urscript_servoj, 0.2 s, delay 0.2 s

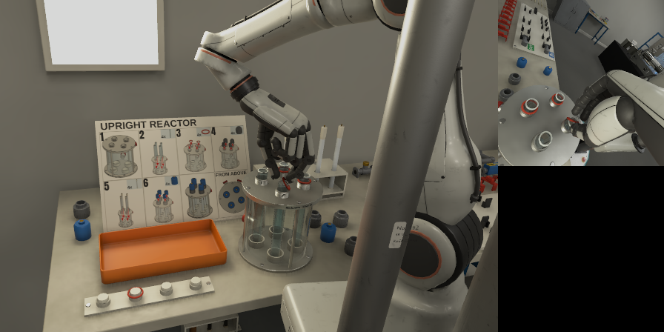R joints -38 10 106 -64 128 106, 397 149 249, -7 -7 -99, -38 -92 10, 15, tips 21 48 177, 34 85 178, 9 84 178, -14 57 91, -31 56 81. Torso joints 494. Base. Camera -405 374 642, 89 -16 -42, -15 -99 7
servoj([-0.6557, 0.1827, 1.8494, -1.1192, 2.2312, 1.8545])
rq_move(228)
set_thumb([0.021, 0.048, 0.177])
set_index([0.034, 0.085, 0.178])
set_middle([0.009, 0.084, 0.178])
set_ring([-0.014, 0.057, 0.091])
set_little([-0.031, 0.056, 0.081])
set_torso([0.494])
set_base([0.000, 0.000, 0.0000])

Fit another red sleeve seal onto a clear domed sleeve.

servoj([-0.6514, 0.1516, 1.8621, -1.0970, 2.2052, 1.8671])
rq_move(207)
set_thumb([0.021, 0.041, 0.177])
set_index([0.034, 0.093, 0.178])
set_middle([0.009, 0.092, 0.178])
set_ring([-0.014, 0.057, 0.094])
set_little([-0.030, 0.056, 0.084])
